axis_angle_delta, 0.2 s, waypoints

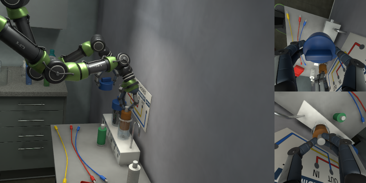R 676 66 253, 0 0 -100, -83 56 0, 10, tips 0 -14 144, 12 12 146, -12 14 146. L 560 248 305, -1 0 -100, 92 39 -1, 71, tips 0 43 145, 12 -45 146, -12 -46 146. Base. Camera 540 -1306 881, 12 92 -36, 99 -7 13

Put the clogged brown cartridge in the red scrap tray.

right position: 0.0 0.1 6.4; rotation: -0.67 -0.74 0.13 0.1; gripper: 0.0; thumb: 0.0 2.7 -1.6; index: 0.0 -1.9 -1.0; middle: 0.0 -2.4 -1.2
left position: 0.0 0.0 0.0; gripper: 5.6; thumb: 0.0 -3.4 -0.9; index: 0.0 2.8 -0.4; middle: 0.0 2.8 -0.4
base: 0.0 0.0 0.0
